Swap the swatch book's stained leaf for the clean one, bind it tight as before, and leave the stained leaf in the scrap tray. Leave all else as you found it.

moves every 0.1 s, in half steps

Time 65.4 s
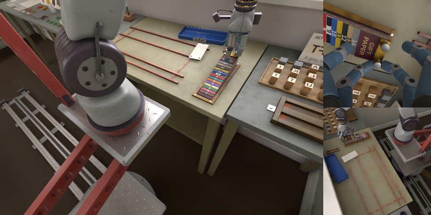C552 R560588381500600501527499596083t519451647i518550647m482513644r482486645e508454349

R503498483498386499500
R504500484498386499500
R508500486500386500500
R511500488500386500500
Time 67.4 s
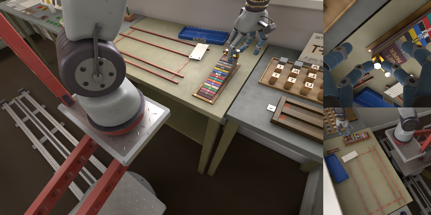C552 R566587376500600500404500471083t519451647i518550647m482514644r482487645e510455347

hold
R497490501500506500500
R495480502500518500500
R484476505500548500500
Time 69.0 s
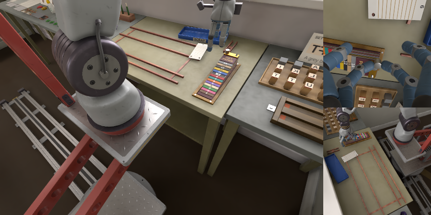C552 R548583391500600500542500591083t519451647i518550647m482514644r482487645e499451352

R465544533500546500500
R473562524500520500500
R484572512
R495568504
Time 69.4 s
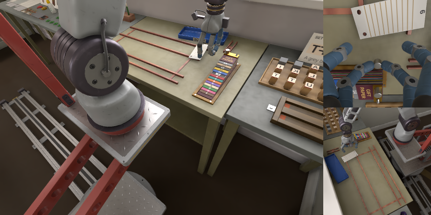C552 R542597397500600500560500580083t519451647i518550647m482514644r482487645e502455360

R499554502
R500532500
R500516500
hold
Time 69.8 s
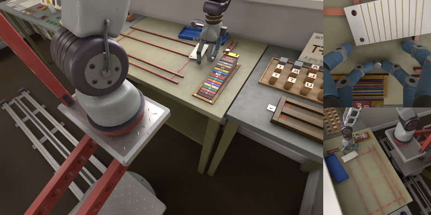C552 R542603397500600500560500580083t519451647i518550647m482514644r482487645e507460364

R500502500
hold
hold
Rm500504499r500496499
hold
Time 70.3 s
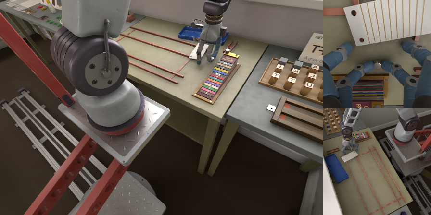C552 R542603397500600500560500580083t519451647i518550647m482516644r482485644e507460364

hold
R500500500500502500500m500506501r500494501
Rm500503502r500496502
Rm500500502r500499502
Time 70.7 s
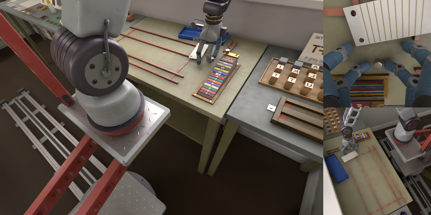C552 R542603397500600500561500579083t519451647i518550647m482521645r482480645e507460364

hold
Rm500499501r500500501
Rm500500501r500500501
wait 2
R500492500
R500484500
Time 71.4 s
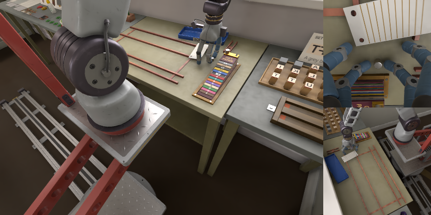C552 R542603397500600500561500579083t519451647i518550647m482519646r482481647e507459364

R500472500
R500462500
R501454498
R504454498500504500500
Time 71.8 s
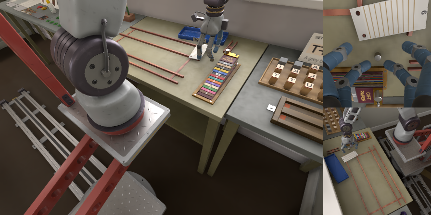C552 R542595397500600500561500579083t519451647i518550647m482519646r482481647e503456360

R510454499500522500500
R517456498500548500500
R523468497500578500500
R527480497500602500500
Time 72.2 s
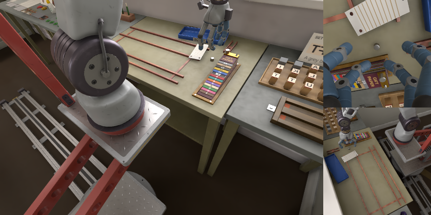C552 R545587396500600500583500556083t519451647i518550647m482519646r482481647e500452356

R528490495502612501500
R529492493502616501500
R530494492500616500500
R527496488499616502500
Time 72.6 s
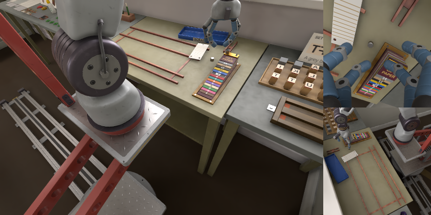C552 R551585395500600500598500478083t519451647i518550647m482519646r482481647e502453355

R528496483500616500500
R525498480500616500500
R523498476500616500500
R521500475500616500500
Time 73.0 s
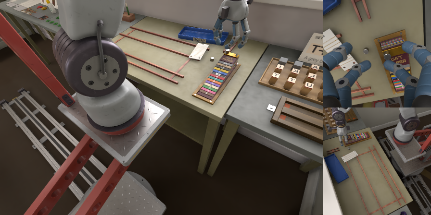C552 R557584391500600500549500413083t519451647i518550647m482519646r482481647e504453353

R517498475500614500500
R512500475500614500500
R508502474500616500500
R505506475500612500500
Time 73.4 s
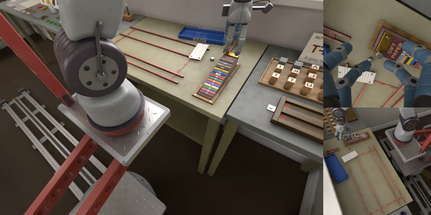C552 R560584385500600500470500405083t519451647i518550647m482519646r482481647e505453350

R502512480500592500500
R501518487500568500500
R499520493500536500500
R499516497500512500500
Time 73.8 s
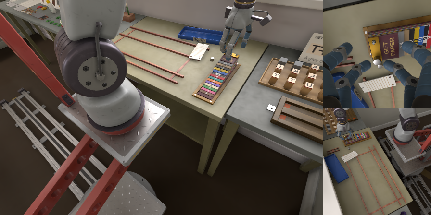C552 R560587382500600500428500431083t519451647i518550647m482519646r482481647e507454350

R500510500500502500500
hold
hold
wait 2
R503500499
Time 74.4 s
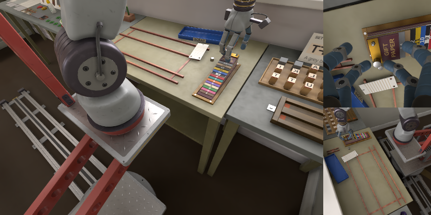C552 R560589382500600500426500432083t519451647i518550647m482519646r482481647e508454350

hold
hold
hold
Rm500496501r500504501
Rm500492497r500508497
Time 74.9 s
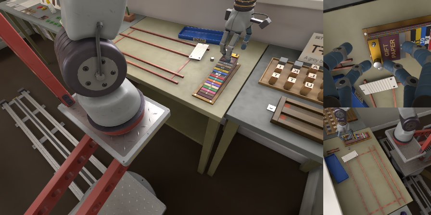C552 R560589382500600500426500432083t519451647i518550647m482518647r482482647e508455350

Rm500492497r500509497
Rm500492497r500508497
Rm500492497r500508497
Rr500508497
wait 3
R502500504500466500500
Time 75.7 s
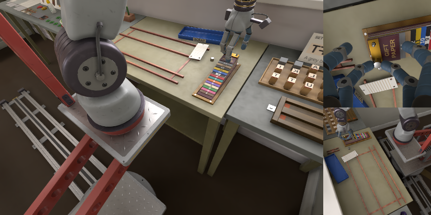C552 R560589382500600500428500431083t519451647i518550647m482514645r482487645e508455350

R507500508500430500500
R507500513500404500500
R506500515500394500500
R502500517500388500500
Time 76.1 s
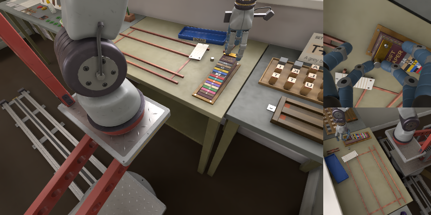C552 R561589385500600500489500401083t519451647i518550647m482514645r482487645e509455351

R499500518500386500500
R497498517501386498500
R494500515501386498500
R490500513500386500500
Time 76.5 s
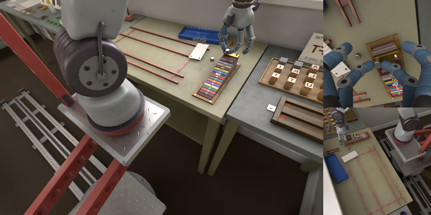C552 R560589388500600500565500424083t519451647i518550647m482514645r482487645e508456353

R487500511498386499500
R484498507500386500500
R483500506500386500500
R483500502500388500500
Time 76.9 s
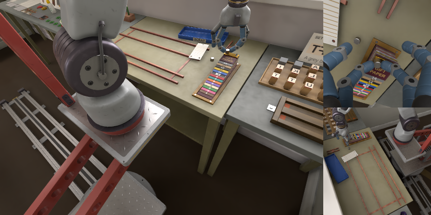C552 R558588390500600500599500485083t519451647i518550647m482513645r482487645e507455354

R485500498501386498500
R485500494500386500500
R486498492500386500500
R488498489500386500500
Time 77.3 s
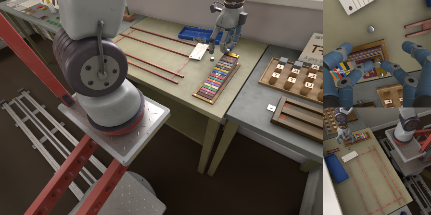C552 R554588389500600500573500569083t519451647i518550647m482513645r482487645e505454353

R489500487500386500500
R493500484498386499500
R495500484499386497500
R500500484501386498500
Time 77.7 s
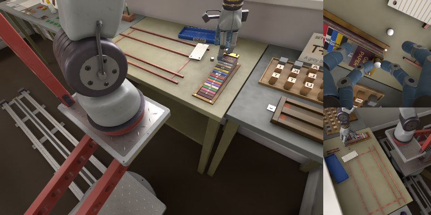C552 R553588385500600500500500600083t519451647i518550647m482513645r482487645e504453352

R503500483500386500500
R507498483498386499500
R511498485498386499500
R513500489498386499500
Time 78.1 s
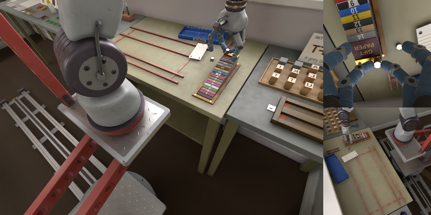C552 R554588382500600500434500575083t519451647i518550647m482513645r482487645e504453350

R514500492500386500500
R515498494500386500500
R518500496500388500500
R516500500499398497500
